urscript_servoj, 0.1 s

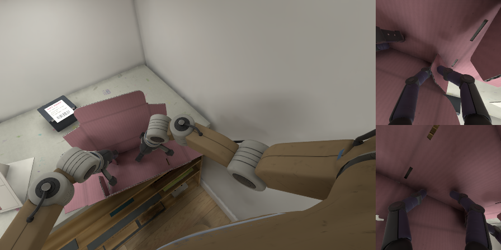R joints 29 -2 -30 64 -27 -61 -69, 487 -52 20, 37 24 -90, -59 80 -3, 48, tips 0 -33 146, 0 31 147. L joints 27 3 -39 76 -18 -65 -15, 490 72 42, 48 -15 -86, -23 93 -29, 0, tips 0 5 143, 0 -8 148. Torso joints 592. Base. Head -27 52. Camera 78 -34 655, 55 -28 -79, -46 -89 0
servoj([0.5039, -0.0418, -0.5269, 1.1255, -0.4770, -1.0658, -1.1997]) # right
rq_move(159) # right
set_thumb([0.000, -0.033, 0.146]) # right
set_index([0.000, 0.031, 0.147]) # right
servoj([0.4628, 0.0508, -0.6754, 1.3303, -0.3089, -1.1418, -0.2561]) # left
rq_move(255) # left
set_thumb([0.000, 0.005, 0.143]) # left
set_index([0.000, -0.008, 0.148]) # left
set_torso([0.592])
set_base([0.000, 0.000, 0.0000])
set_head([-0.4740, 0.9049])

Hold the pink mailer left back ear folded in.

servoj([0.5096, -0.0429, -0.5468, 1.1012, -0.4635, -1.0647, -1.2047]) # right
rq_move(122) # right
set_index([0.000, 0.050, 0.150]) # right
servoj([0.4643, 0.0474, -0.6747, 1.2996, -0.3122, -1.1146, -0.2625]) # left
set_thumb([0.000, -0.015, 0.132]) # left
set_index([0.000, 0.031, 0.118]) # left
set_torso([0.591])
